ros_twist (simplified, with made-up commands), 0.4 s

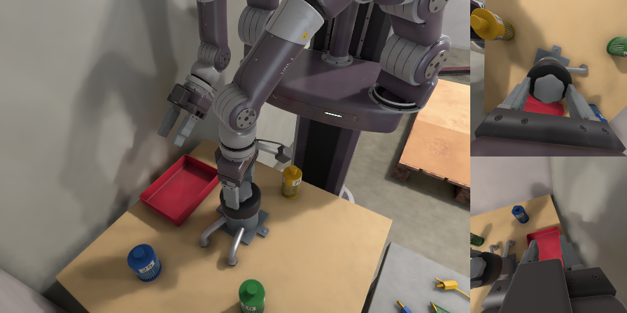R 419 -242 180, 78 -11 -62, -14 -99 0, 44. L 438 -31 127, 0 -1 -100, 99 13 0, 71. Base. Camera 758 195 625, -57 -42 -71, -54 84 -5

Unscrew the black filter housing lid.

right_twist: {linear: {x: 0.000, y: 0.000, z: 0.000}, angular: {x: 0.00, y: 0.00, z: 0.00}}
right_gripper: {position: 0.044}
left_twist: {linear: {x: 0.001, y: 0.001, z: 0.002}, angular: {x: 0.01, y: -0.04, z: -2.10}}
left_gripper: {position: 0.071}
cmd_vel: {linear: {x: 0.000, y: 0.000}, angular: {z: 0.000}}
